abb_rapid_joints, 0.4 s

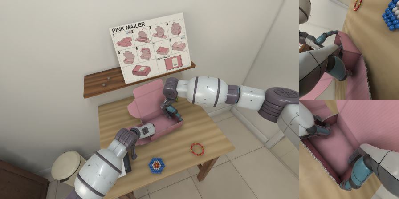R joints 103 33 -82 85 68 -87 24, 765 -133 832, -42 -33 -84, 78 33 -52, 73, tips 24 3 153, 30 96 155, 6 97 154. L joints 76 43 -61 106 52 -44 -41, 764 72 803, 61 4 -79, -8 100 -2, 0, tips 17 -48 152, 25 -65 154, 6 -65 154. Torso joints 411. Base. Camera 293 122 1551, 68 -16 -71, -33 -94 -11
T_ROB_R: MoveAbsJ [103.0,32.9,-81.6,85.2,68.3,-86.7,24.3], vmax, fine, tool0;
T_ROB_R: g_MoveTo 73.2;
T_ROB_R: Set_thumb [24.2,2.8,152.7];
T_ROB_R: Set_index [29.8,95.7,154.5];
T_ROB_R: Set_middle [6.4,97.1,153.9];
T_ROB_L: MoveAbsJ [75.6,43.4,-61.2,106.4,52.1,-43.6,-41.1], vmax, fine, tool0;
T_ROB_L: g_MoveTo 0.0;
T_ROB_L: Set_thumb [16.6,-47.7,152.0];
T_ROB_L: Set_index [25.1,-64.6,154.3];
T_ROB_L: Set_middle [6.5,-65.4,154.0];
Set_torso [411.4];
Set_base [0.0,0.0,0.0];

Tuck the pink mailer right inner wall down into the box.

T_ROB_R: MoveAbsJ [103.7,31.6,-82.3,81.7,72.1,-88.0,18.3], vmax, fine, tool0;
T_ROB_R: g_MoveTo 59.1;
T_ROB_R: Set_thumb [21.3,19.8,152.7];
T_ROB_R: Set_index [29.9,96.0,154.5];
T_ROB_R: Set_middle [6.2,101.6,154.6];
T_ROB_L: MoveAbsJ [75.6,42.9,-62.1,104.4,53.2,-43.7,-42.3], vmax, fine, tool0;
T_ROB_L: Set_thumb [24.9,-73.1,142.3];
T_ROB_L: Set_index [28.3,-45.9,146.3];
T_ROB_L: Set_middle [6.3,-57.5,149.8];
Set_torso [408.7];
Set_base [0.0,-0.1,0.0];
